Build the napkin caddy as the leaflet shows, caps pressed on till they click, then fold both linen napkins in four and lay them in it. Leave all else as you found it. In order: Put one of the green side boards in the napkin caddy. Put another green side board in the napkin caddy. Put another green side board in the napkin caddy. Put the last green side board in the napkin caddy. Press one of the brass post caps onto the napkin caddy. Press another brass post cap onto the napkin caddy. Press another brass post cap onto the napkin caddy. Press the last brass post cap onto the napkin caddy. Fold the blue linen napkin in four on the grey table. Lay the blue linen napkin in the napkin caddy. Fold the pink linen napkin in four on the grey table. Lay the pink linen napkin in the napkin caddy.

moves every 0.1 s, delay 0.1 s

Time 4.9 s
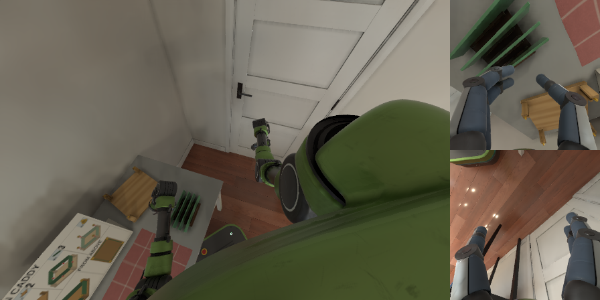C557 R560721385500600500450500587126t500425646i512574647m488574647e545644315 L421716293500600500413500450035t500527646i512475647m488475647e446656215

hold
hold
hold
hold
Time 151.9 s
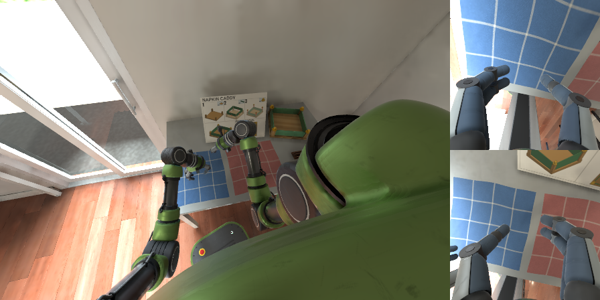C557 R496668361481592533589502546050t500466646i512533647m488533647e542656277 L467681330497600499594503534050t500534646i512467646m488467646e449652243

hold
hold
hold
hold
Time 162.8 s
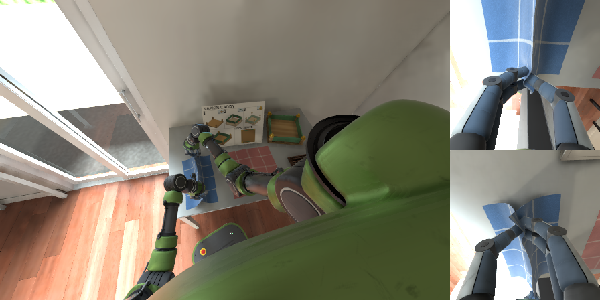C557 R452706374502600500598498520000t500489645i512501646m488500646e518645307 L465706309499600500598502519000t500510645i512498646m488498645e448656220

R486451496 L486452496
R483462496 L483463496
R482475496 L482475496
R487492497 L487493497
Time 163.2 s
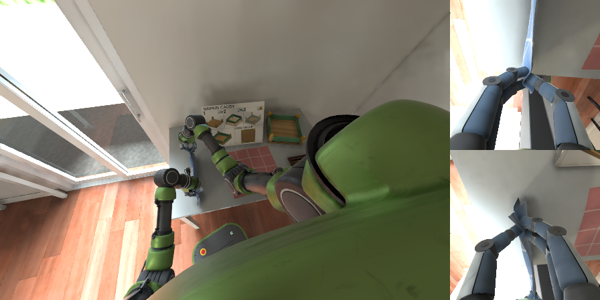C557 R448689374502600500598498520000t500489645i512501646m488500646e515644308 L461689309499600500598501519000t500510645i512498646m488498645e447656222

R496506498 L496506498
R511519501 L511519500
R525527504 L525527503
R535532506 L535532505
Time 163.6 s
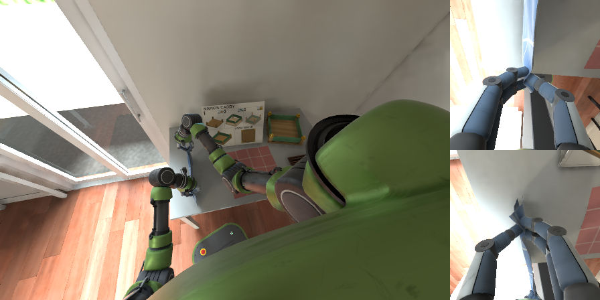C557 R446689373502600500598498520000t500489645i512501646m488500646e515643308 L459690308499600499598501519000t500510645i512498646m488498645e448656222

R539533507 L539534506
R540534507 L540534506
R540534508 L541534506
R540534507 L541534506
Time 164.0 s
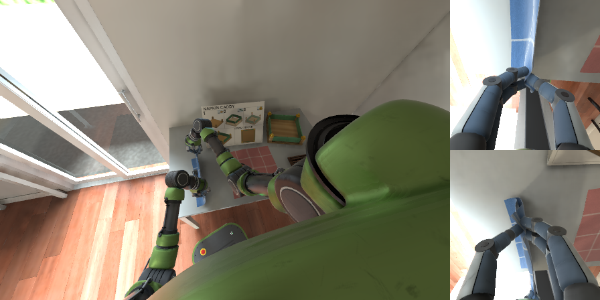C557 R458701376502600500598498519000t500489645i512501646m488501646e520646306 L471701310498600499598502519000t500510645i512498646m488498645e448656222

R540533508 L541534506
R540534507 L541534506
R539533507 L539533506
R535529506 L535529505
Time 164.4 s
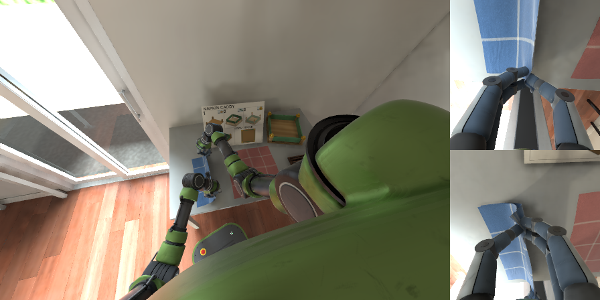C557 R472713379502600499598498520000t500489645i512501646m488501646e526648305 L485713313498600499598502519000t500510645i512498646m488498645e450655226

R529524505 L529524504
R520517503 L521517502
R513510502 L513511501
L507505500
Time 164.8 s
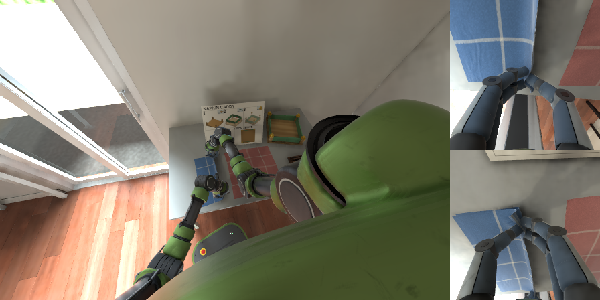C557 R482722381502600500598498520000t500489645i512501646m488501646e529648305 L495722315498600499598502519000t500510645i512498646m488498645e452655230

R502501500
L501500499
hold
hold
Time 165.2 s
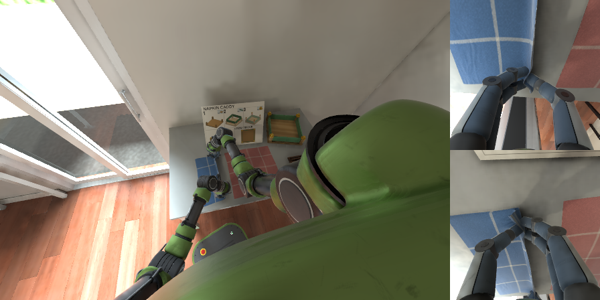C557 R484723381502600500598498520000t500489645i512501646m488501646e530648305 L497723315498600499598502519000t500510645i512498646m488498645e453654231

R502499500t500512494i500492495m500491495 L502499499t500488494i500509495m500506496
R505499500t500498498i500508499m500508499 L504499500t500502498i500493499m500491500
R508497501t500482501i500522501m500525501 L508498500t500518501i500478501m500477502
R510495501t500477501i500527501m500530501 L510496501t500524502i500473501m500472502
R510490500t500480502i500525501m500524501 L510490501t500520502i500476501m500478501
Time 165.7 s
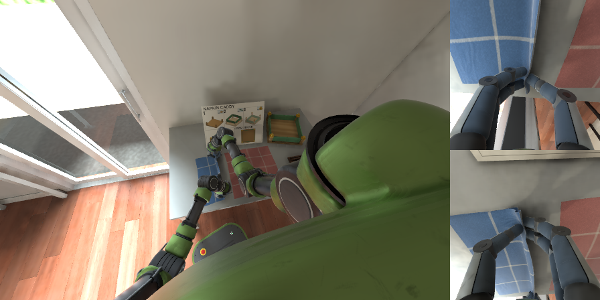C557 R485723382502600500598498520006t500485644i512509646m488508646e530648305 L498723315498600499598502519006t500514644i512491646m488490646e453654232

R510485500t500490500m500513500 L509484501m500487500
R506479500i500507500 L506479500
R502476500 L502477499500502500500
R498474501500495500500 L498476495500508500500
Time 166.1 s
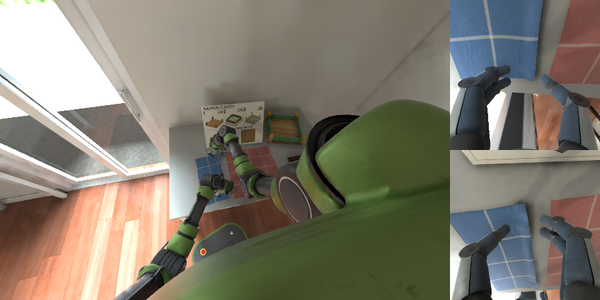C557 R488719382502600500598498519049t500466645i512532647m488532647e531649304 L501719316498600499598502519048t500533646i512468647m488468647e454654233

R495476503500489500500 L495477492500516500500
R491487507500478500500 L493482488500525500500
R488501509500470500500 L491489486500533500500
R491510506499461500500 L489495483499541500500
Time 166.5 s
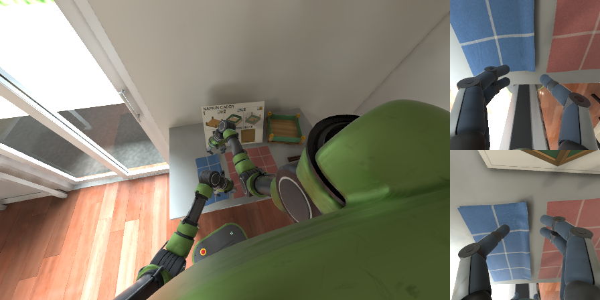C557 R487711384502600500595498530050t500466645i512533647m488532647e530648307 L500711314498600500600502504049t500534646i512467647m488468647e454654233

R497511501499455500500 L488498481499546500500
R505507496499450500500 L487501479499550500500
R509505492502449500500 L486504477502551500500
R512502489511451500500 L485506474511549500500
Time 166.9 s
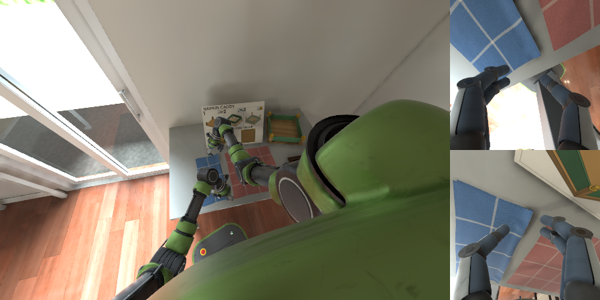C557 R486715385502600501569498572050t500466645i512533647m488532647e526641317 L497710308498600501589502454049t500534646i512467647m488468647e454654234

R514502486521454501500 L484508472520547498500
R515500484525455501500 L483508471526546499500
R515499484525454499500 L483507473527546501500
R515498486520452495500 L483506476525547505500
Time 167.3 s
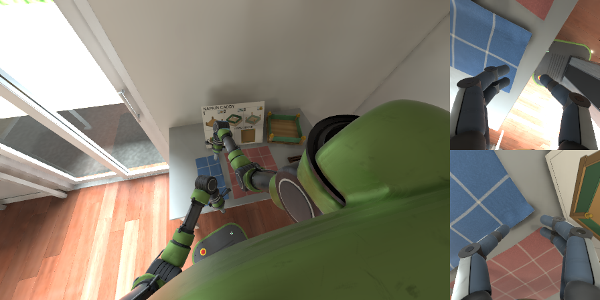C557 R490716381496598519520482596050t500466645i512533647m488532647e528647308 L491713300504598519550515415049t500534646i512467647m488467647e450656223

R515499488516450492500 L482505479523548508500
R515499489511449489500 L482504481520550512500
R515499489507448486500 L481502482517550515500
R514498488502448484500 L480499483513550517500
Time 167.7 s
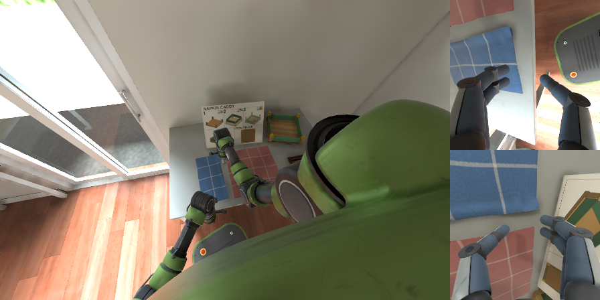C557 R495716379487593535464463586050t500466645i512533647m488532647e532652296 L485715294514590541497542409049t500534646i512467647m488467647e444656208

R515497488497449482500 L478497483510550519500
R514497488493453482500 L475493485506547521500
R513497488490457482500 L471490487503544522500
R512497489487461483500 L467485493500539522500
